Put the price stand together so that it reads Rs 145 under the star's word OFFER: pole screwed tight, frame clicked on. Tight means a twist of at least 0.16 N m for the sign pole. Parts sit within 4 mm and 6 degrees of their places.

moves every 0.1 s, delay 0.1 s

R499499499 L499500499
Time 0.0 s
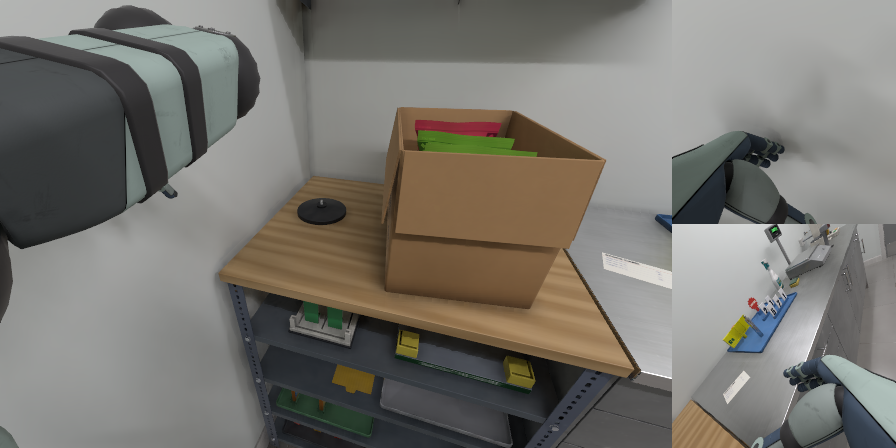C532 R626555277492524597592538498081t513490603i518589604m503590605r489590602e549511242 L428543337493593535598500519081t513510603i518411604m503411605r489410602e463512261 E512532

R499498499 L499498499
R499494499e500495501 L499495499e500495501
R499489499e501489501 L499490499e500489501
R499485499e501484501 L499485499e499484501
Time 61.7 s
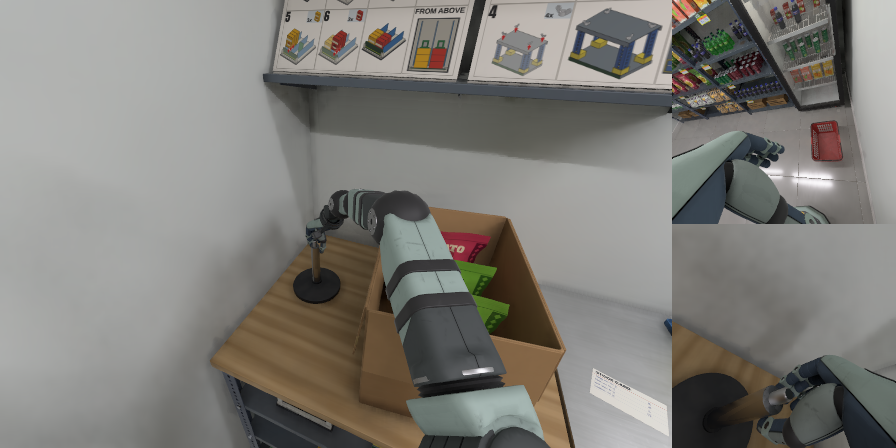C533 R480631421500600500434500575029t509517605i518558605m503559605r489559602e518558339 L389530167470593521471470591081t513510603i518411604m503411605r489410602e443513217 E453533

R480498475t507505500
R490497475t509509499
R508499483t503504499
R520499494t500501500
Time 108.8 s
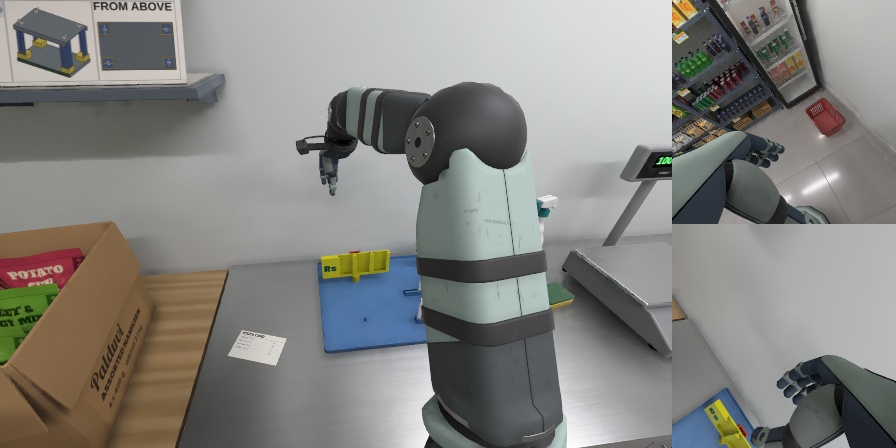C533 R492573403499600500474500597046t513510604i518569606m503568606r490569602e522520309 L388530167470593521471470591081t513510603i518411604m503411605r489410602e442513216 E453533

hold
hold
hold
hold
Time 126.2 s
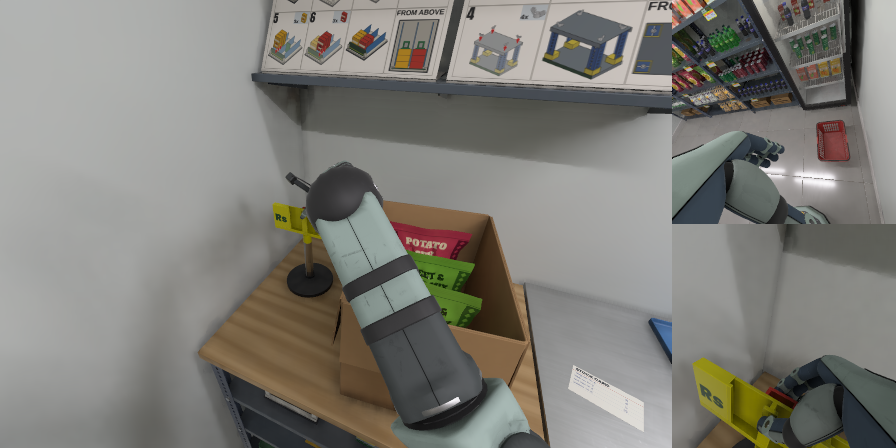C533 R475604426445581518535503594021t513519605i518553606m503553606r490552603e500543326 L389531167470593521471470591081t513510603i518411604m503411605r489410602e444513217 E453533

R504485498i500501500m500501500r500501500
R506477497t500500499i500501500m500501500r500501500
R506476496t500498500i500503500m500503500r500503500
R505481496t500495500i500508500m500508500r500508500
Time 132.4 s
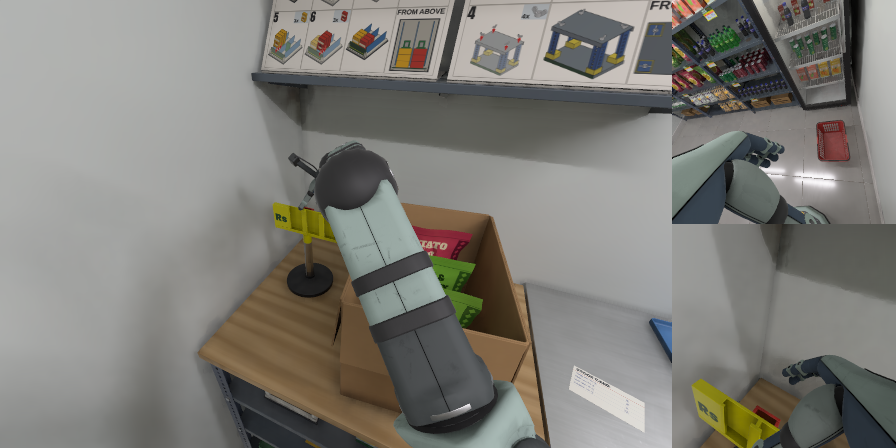C533 R478590423445581519535502594081t513493604i520585605m505588605r492534556e503536321 L389531167470593521471470591081t513510603i518411604m503411605r489410602e444513216 E453533

R506459480t500512500i500490500m500490500e502481482
R506456479t500511500i500490500m500489500e503480480
R506459480t500511500i500490500m500489500e505482482
R505469485t500511500i500489500m500489500e505487487
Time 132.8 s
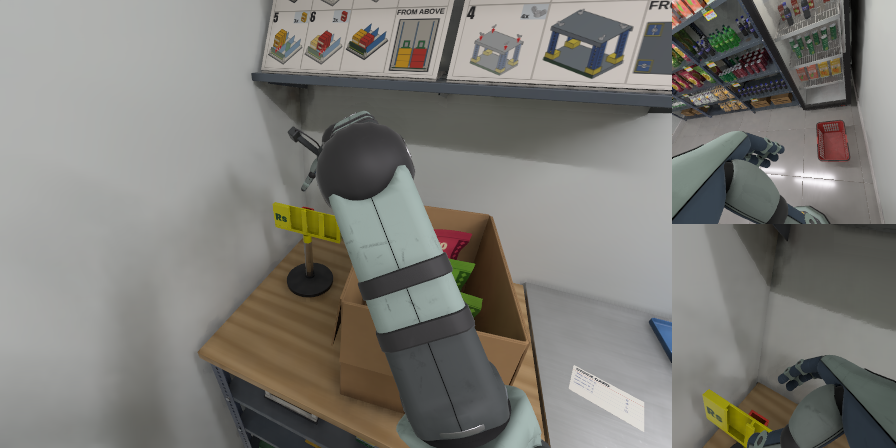C533 R481572416445581519535502594053t513508604i520572605m505575605r492534556e505526313 L389531167470593521471470591081t513510603i518411604m503411605r489410602e444513217 E453533

R504481491t500507500i500489500m500489500e503493493
R501491496t500505500i500493500m500489500
R500496498t500503500i500495500m500495500
Rt500503500i500496500m500495500
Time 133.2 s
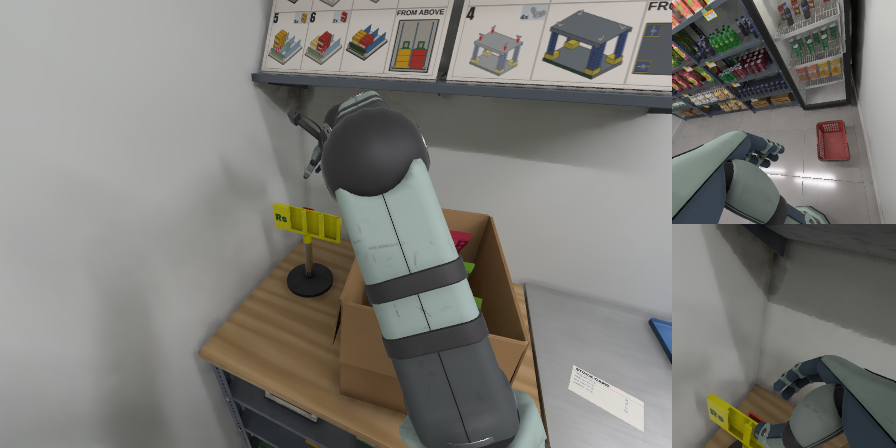C533 R481567413445581519535502594034t513516604i520562605m505562605r492534556e506524310 L389531167470593521471470591081t513510603i518411604m503411605r489410602e444513217 E453533

Rt500503500
Rt500501500i500499500m500499500
Rm501499500
Rt500501500i500499500 B495498496
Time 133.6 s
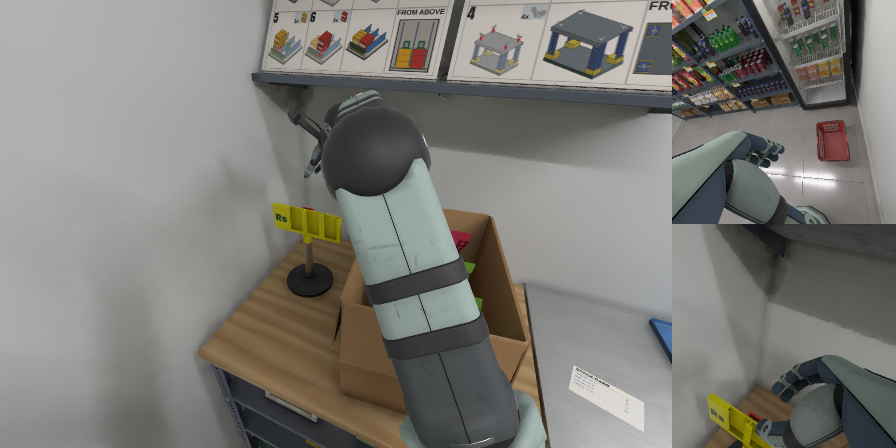C533 R481567413445581519535502594030t513518604i520559605m505560605r492534556e506524310 L389531167470593521471470591081t513510603i518411604m503411605r489410602e444513217 E453533

Rt501509498i500495499m500496499r500500499 B485496489
Rt500501500i500501500m500499500r499500500 B474493481
Ri500502500m500501500 B464490473
Rt499497501 B455487466
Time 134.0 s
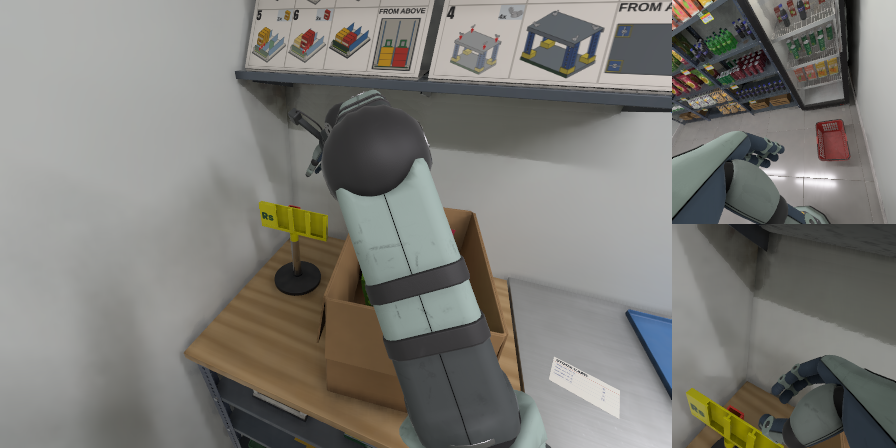C533 R483567412445582519535502594026t513520604i520559605m505558605r491534555e508524308 L390531166471593521471470591081t513510603i518411604m503411605r489410602e447513216 E453533

B447485461
Rr501500500 B441484457
B438484454
B436484451
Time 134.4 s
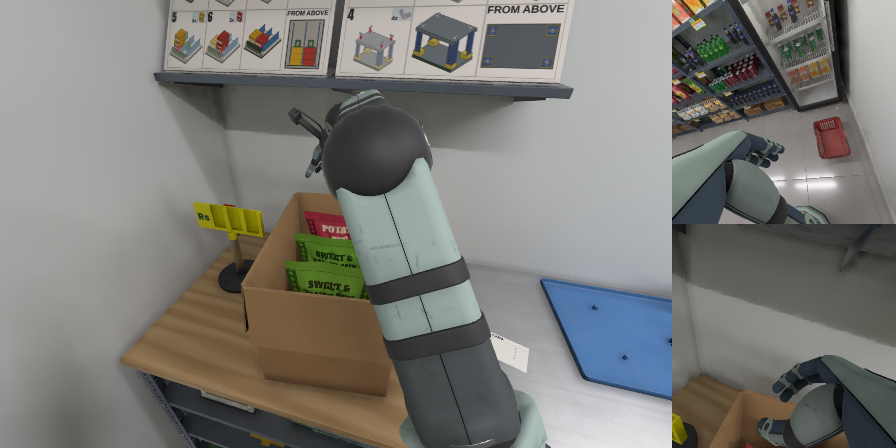C533 R482567413445581519535502594028t512519605i520560605m506560605r492534556e505524309 L389531167470593521471470591081t513510603i518411604m503411605r489410602e444513216 E453533

B436483451
B437484453
R500499498 B440484456
B446486459
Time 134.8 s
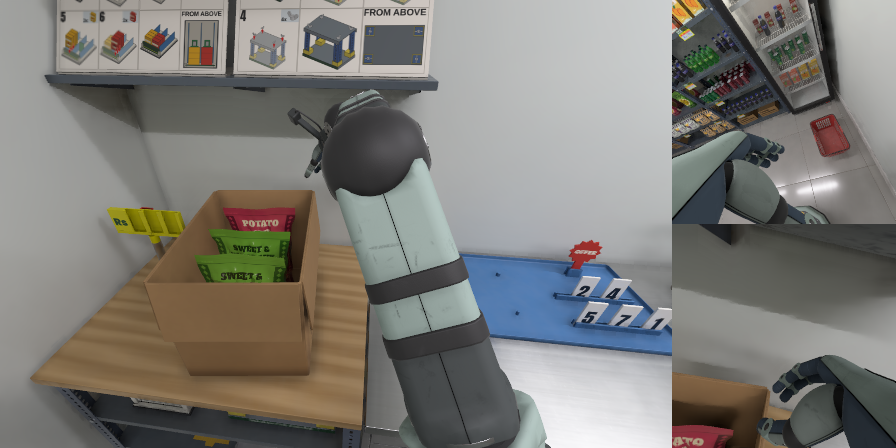C533 R481567413445581519535502594028t512519605i520560605m506560605r492534556e505524310 L389531167470593521471470591081t513510603i518411604m503411605r489410602e443513217 E453533

B454487465
B461489471
B471492478
B481495486
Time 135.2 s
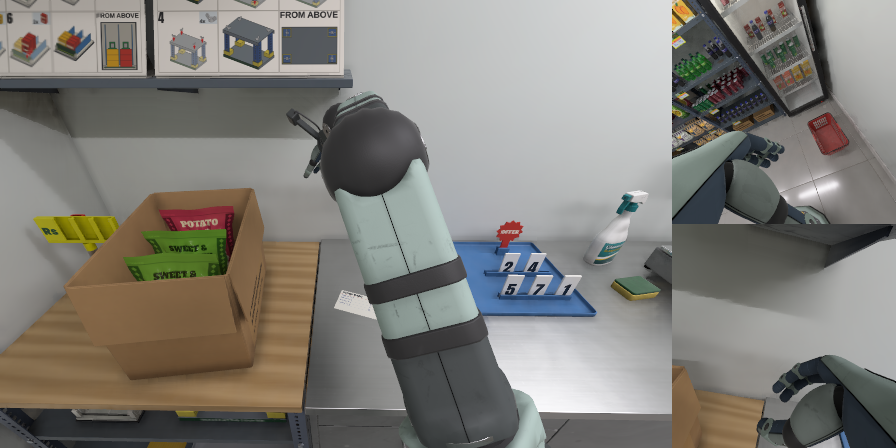C533 R481567414444581519535502594028t512519605i520560605m506560605r492534555e504525311 L388531167470593521471470591081t513510603i518411604m503411605r489410602e442513217 E453533

B492497494
B496495495
B494487489
B489477481
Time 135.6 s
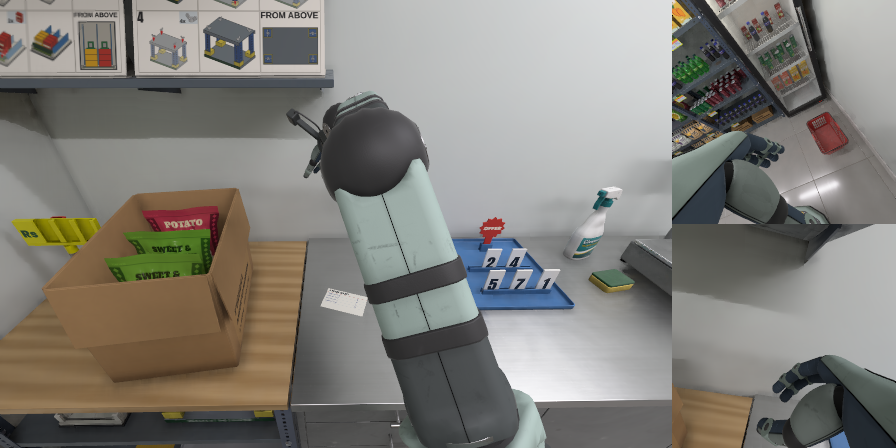C533 R481567414445582519535502594028t512519605i520560605m506560605r492534555e508525311 L388532168471593521471470591081t513510603i518411604m503411605r489410602e446513218 E453533

B484468473
B478459465
B474452459
B471447455
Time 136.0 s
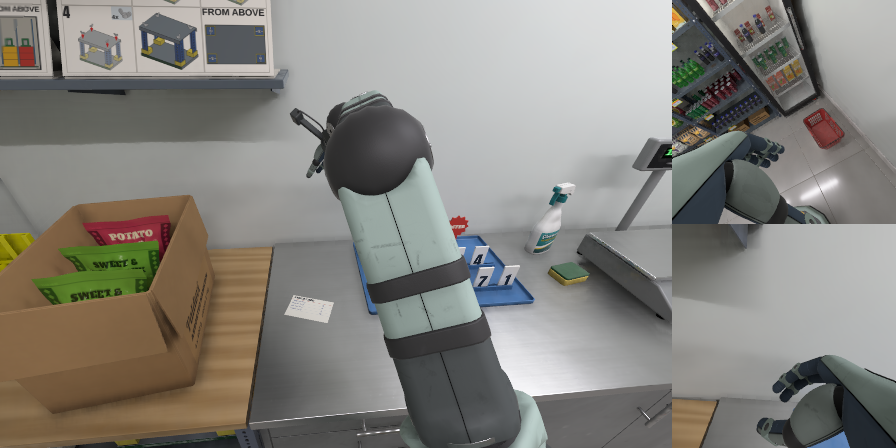C533 R483567413445581519535502594028t512519605i520560605m506560605r492534555e507524310 L390531167470593521471470591081t513510603i518411604m503411605r489410602e445513217 E453533

B469444453
B468443451
B468443450
B469444451
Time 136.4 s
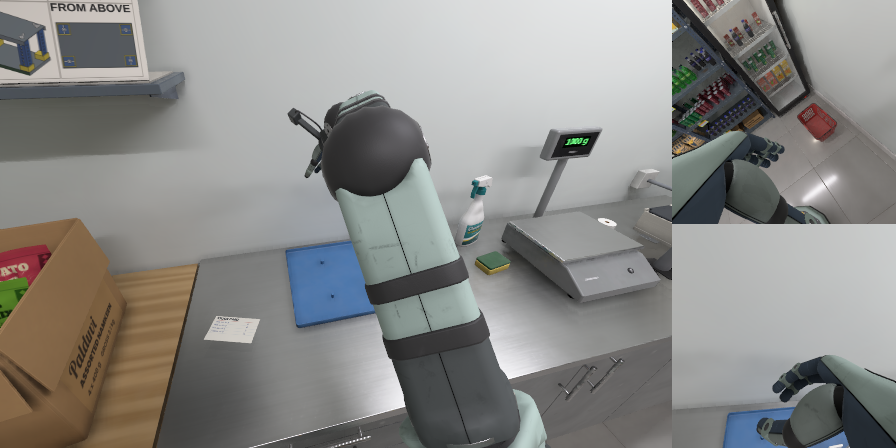C533 R482568413445581519535502594028t512519605i520560605m506560605r492534555e506524309 L389531167471593521471470591081t513510603i518411604m503411605r489410602e444513216 E453533

B470446453
B473451458
B477458464
B482465470
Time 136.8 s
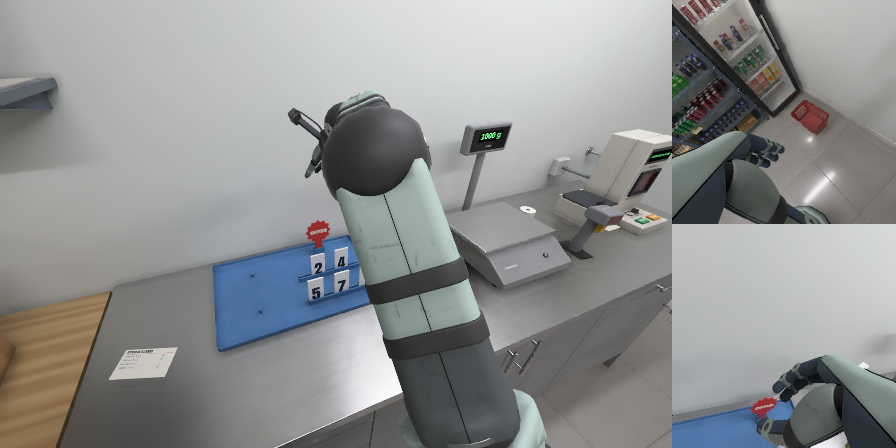C533 R481568413444581518535503594028t512519605i520560605m506560605r492534555e503524309 L388530167470593521471470591081t513510603i518411604m503411605r489410602e442513216 E453533

B487474477
B492484486
hold
hold
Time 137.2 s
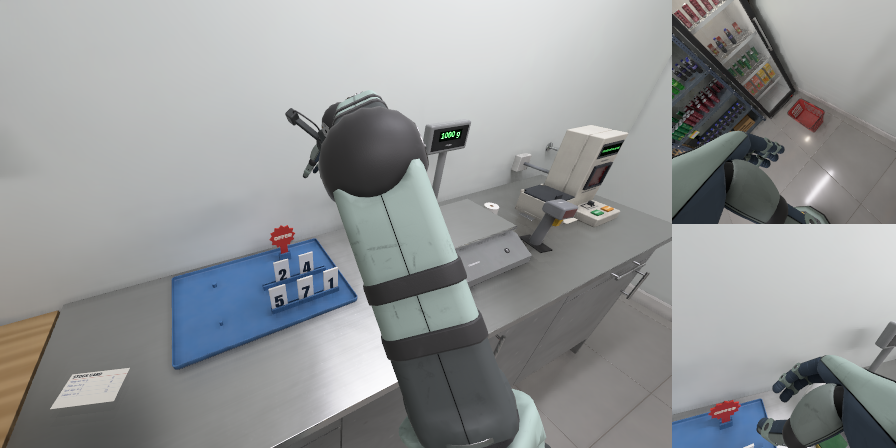C533 R480568413445581518535502594028t512519605i520560605m506560605r492534555e503524309 L388531167470593521471470591081t513510603i518411604m503411605r489410602e441513216 E453533

hold
hold
hold
hold
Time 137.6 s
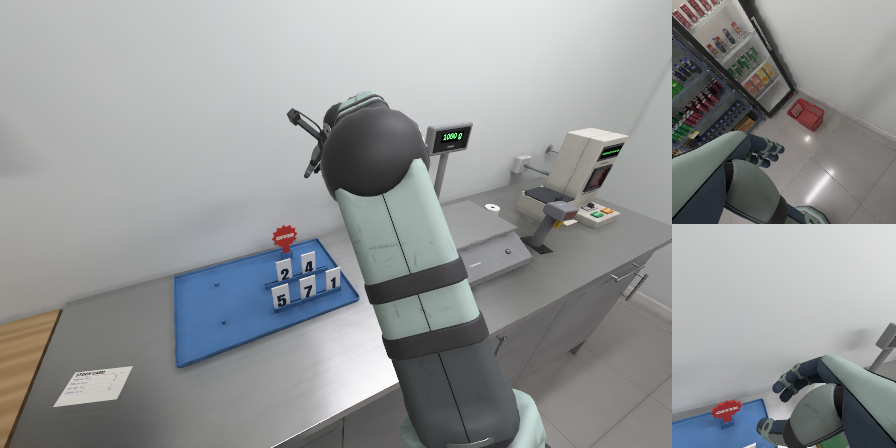C533 R482567413445581519535502594028t512519605i520560605m506560605r492534555e506524310 L389531167471593521471470591081t513510603i518411604m503411605r489410602e444513217 E453533

R502501500
R499504499499499499500
R496512500498497498500 L498501498
R495521501497495498500e506506512
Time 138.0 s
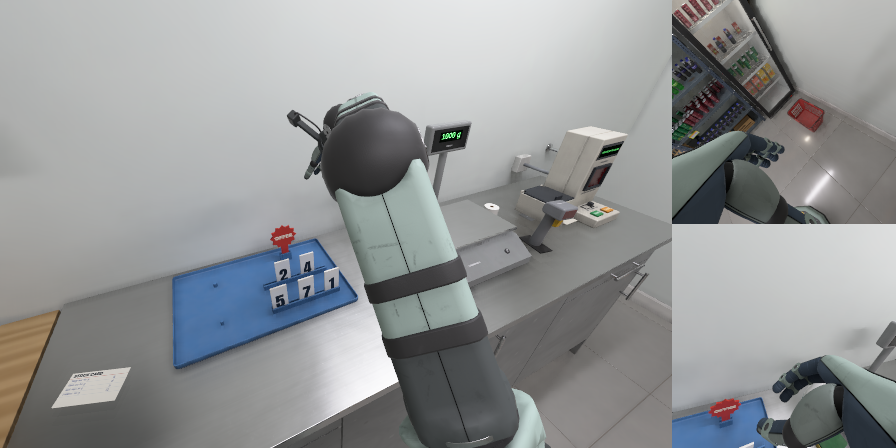C533 R481570414446582516533503594028t512519605i520560605m506560605r492534555e505525312 L389531167470593521471470591081t513510603i518411604m503411605r489410602e444513217 E453533

R494530502496493497500e510507515
R495537502495491496500e511511519
R494542502495489496500e513515522
R492545500495488497500e515518524
